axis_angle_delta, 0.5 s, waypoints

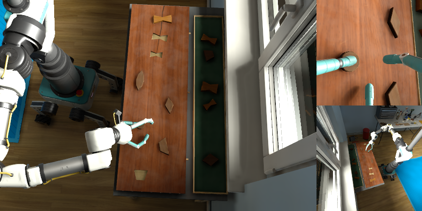R 542 -264 56, 45 45 -78, 88 -35 31, 53, tips 0 -31 198, 29 16 199, -30 17 199. Base. Camera 660 -573 1377, -6 30 -95, 98 22 0

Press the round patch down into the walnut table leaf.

position: 0.3 -0.1 0.5; rotation: -0.95 -0.26 -0.15 0.4; gripper: 3.2; thumb: 0.0 1.0 0.1; index: -1.1 -0.6 0.0; middle: 1.1 -0.6 0.0
base: 0.0 0.0 0.0
